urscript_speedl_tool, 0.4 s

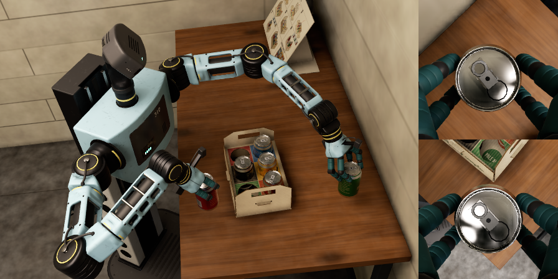R -117 1079 848, 34 86 38, 73 1 -68, 51, tips 19 -33 130, 19 34 131, -19 34 131, -19 -33 131. L 334 1186 951, 39 85 -34, -66 0 -75, 51, tips 19 33 130, 19 -34 131, -19 -34 131, -19 33 131. Base. Camera 1353, -7 72 69, 100 9 0

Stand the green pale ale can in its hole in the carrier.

speedl(in_tool([0.200, -0.075, 0.123, 0.35, 0.00, -0.59]), a=5) # right
rq_move(172) # right
set_thumb([0.000, 0.000, 0.000]) # right
set_index([0.000, 0.000, 0.000]) # right
set_middle([0.003, 0.000, 0.000]) # right
set_ring([0.003, 0.000, 0.000]) # right
speedl(in_tool([-0.026, 0.031, -0.201, 0.00, 0.00, 0.00]), a=5) # left
rq_move(172) # left
set_thumb([0.000, 0.000, 0.000]) # left
set_index([0.000, 0.000, 0.000]) # left
set_middle([0.000, 0.000, 0.000]) # left
set_ring([0.000, 0.000, 0.000]) # left
set_base([0.000, 0.000, 0.000])
